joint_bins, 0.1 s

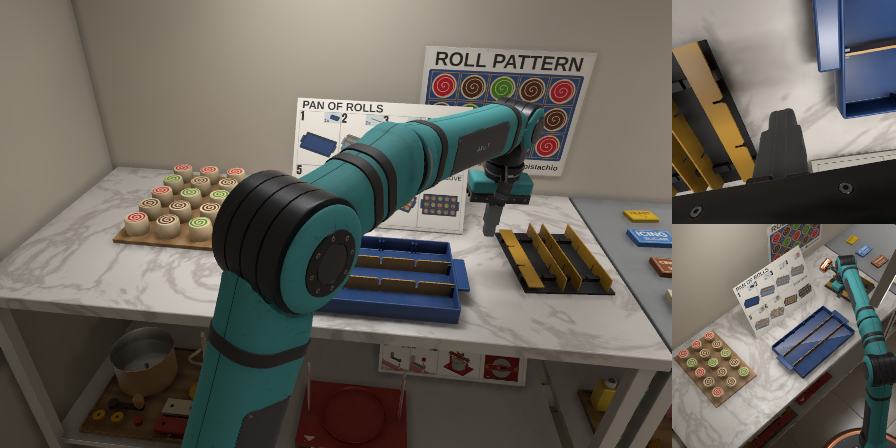R joints 38 17 79 1 83 -39, 677 -475 101, 2 0 -100, -1 100 0, 0. Base. Camera -149 -205 599, 85 4 -52, 6 -100 2

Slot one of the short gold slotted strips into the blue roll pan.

128 129 127 128 128 128 93 128 128 128
